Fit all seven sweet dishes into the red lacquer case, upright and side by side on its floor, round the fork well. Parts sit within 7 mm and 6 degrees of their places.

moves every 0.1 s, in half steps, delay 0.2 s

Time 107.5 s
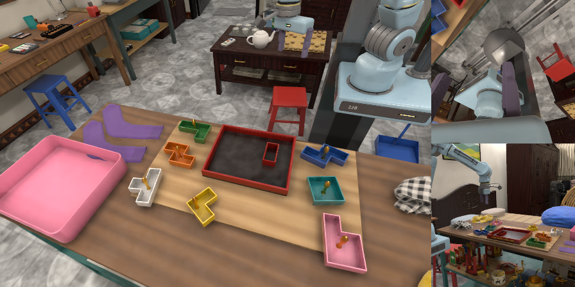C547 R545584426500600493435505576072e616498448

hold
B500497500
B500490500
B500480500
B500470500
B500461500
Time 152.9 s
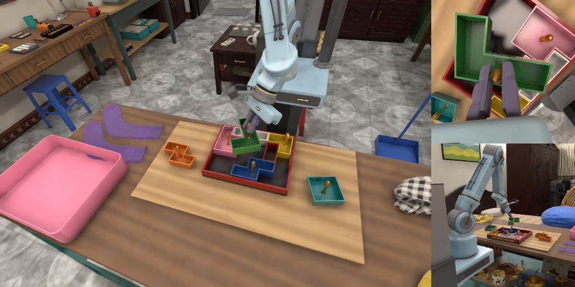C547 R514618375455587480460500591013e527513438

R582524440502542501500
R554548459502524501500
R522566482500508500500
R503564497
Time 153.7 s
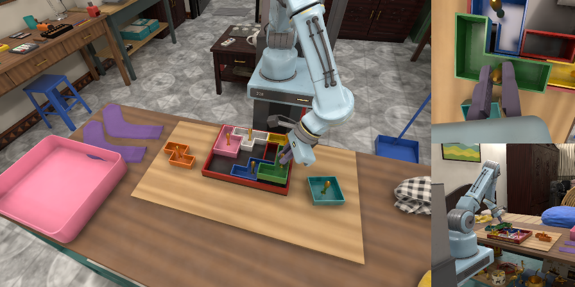C547 R535633359450587500500500600013e539532412

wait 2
R502502501
R503508503
R503510503
R502510501
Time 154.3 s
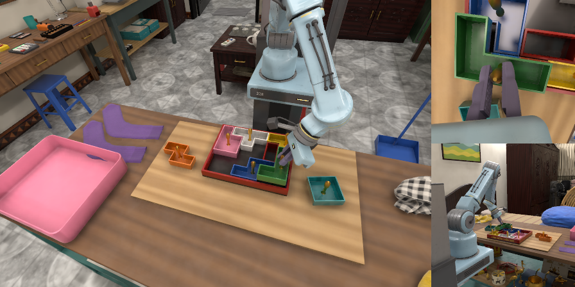C547 R535634359450587500500500600013e539532411

R499510502
R500510500
R500510500
R500510500
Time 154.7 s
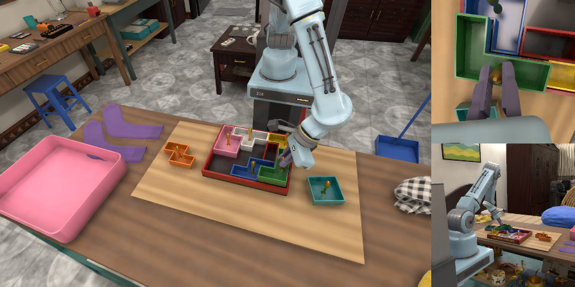C547 R536637359450587500499500600013e539533410

R500510500
R500510500
R500510500
R500510500
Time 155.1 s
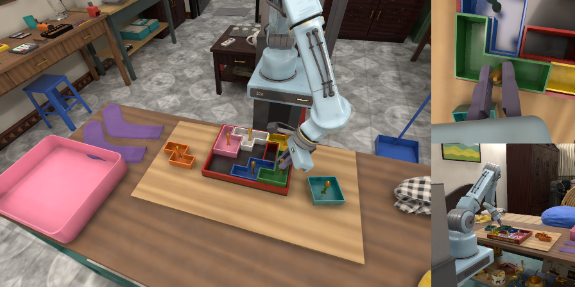C547 R536639359450587500499500600013e539535409

R500508500
R500508500
hold
hold
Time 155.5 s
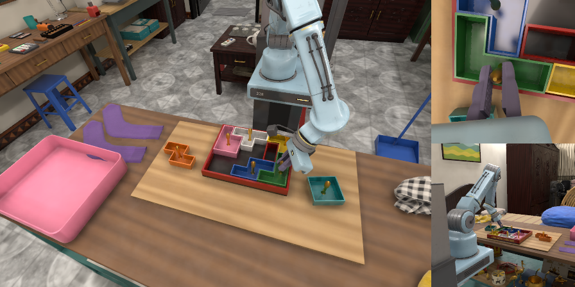C547 R535642359450587500499500600013e539536408

hold
R500500500500500500511
hold
hold
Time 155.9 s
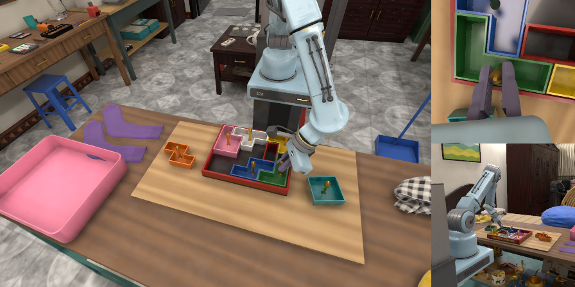C547 R535642359450587500499500600013e539537408

hold
hold
hold
R500474503
R503448503500496500500
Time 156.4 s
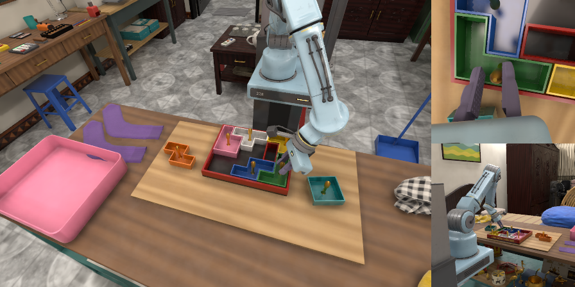C547 R535642359450587500499500600024e539537408

R518434494500480500500
R533440481500462500507
R551458469499444502500
R560482464499432502500e511488509
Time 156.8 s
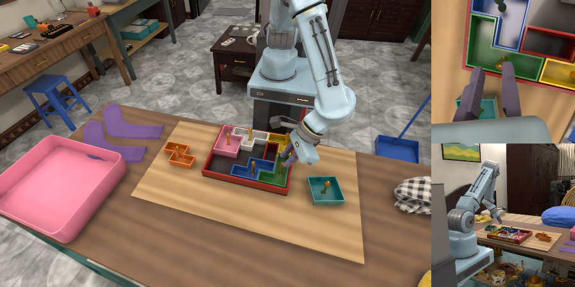C547 R538631358450587495489500599024e540531412

R564498459499428502500
R563504460499428502500
R564510462499428502500
R563518463499432502500
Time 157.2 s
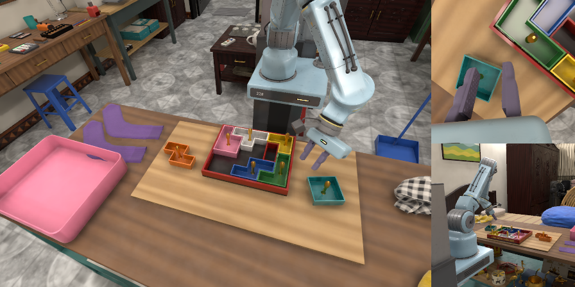C547 R550628351458586471444500583031e543527415

R547530474498446499500
R529534483498462499500
R513524493498480499500
R505508497
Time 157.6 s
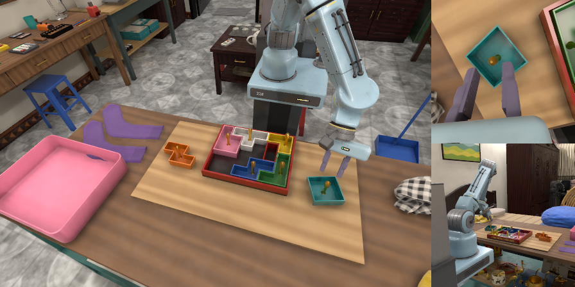C547 R562633344474586455413500549031e544529413

R500500500500500500500e494504498
hold
hold
R500500500
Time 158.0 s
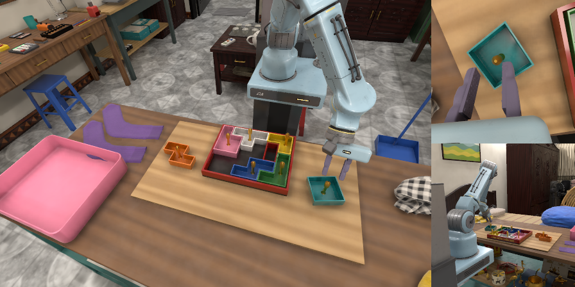C547 R563634343477585454410500544031e543531411

hold
R497512495
R490534484500502500500
R491546480
R500544487
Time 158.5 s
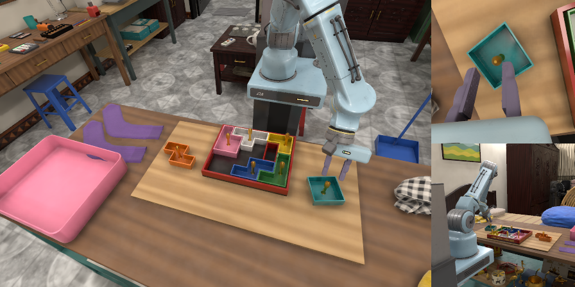C547 R563635343477585454411500545031e543532411

R507530495498500499478
R504514498
hold
R500500500
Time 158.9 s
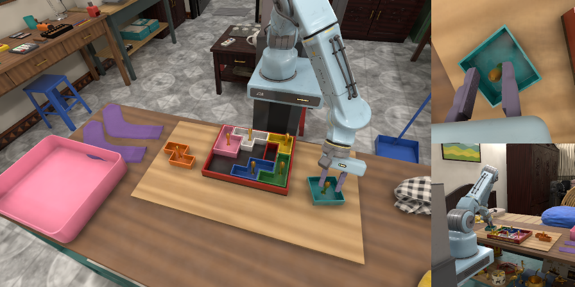C547 R562644340476585454411500545031e543539406

hold
hold
hold
hold
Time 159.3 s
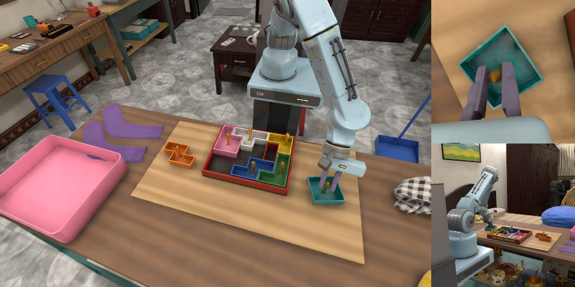C547 R562645339477585453411500546014e543539405

R500500500500500500494
hold
hold
R500474500
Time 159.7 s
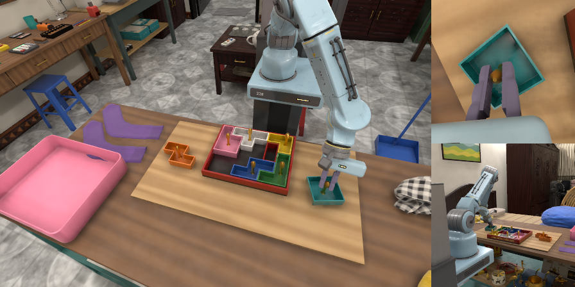C547 R562645339476585453411500546013e543539405

R498444499
R496414502e490450541
R486404504e486444550
R455420518500504500500e475448554
